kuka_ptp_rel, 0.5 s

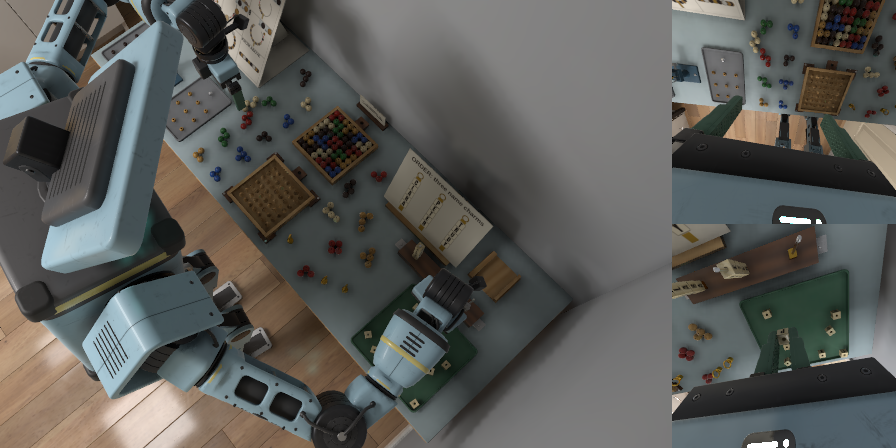R joints 58 59 -39 88 68 -97 15, 474 -461 126, -1 0 -100, 5 -100 0, 15. L joints 107 47 -79 122 98 -100 75, 382 193 292, 0 0 -100, 0 -100 0, 110. Torso joints 487. Base. Camera 215 -527 1310, 17 29 -94, 82 -57 -3

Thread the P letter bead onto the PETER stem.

R: PTP_REL {A1 15.52, A2 -14.63, A3 -6.08, A4 -17.18, A5 -5.31, A6 -4.30, A7 -9.52}
R: GRIP(0.0)
L: PTP_REL {A1 0.08, A2 -0.09, A3 0.03, A4 0.06, A5 0.05, A6 -0.05, A7 0.16}
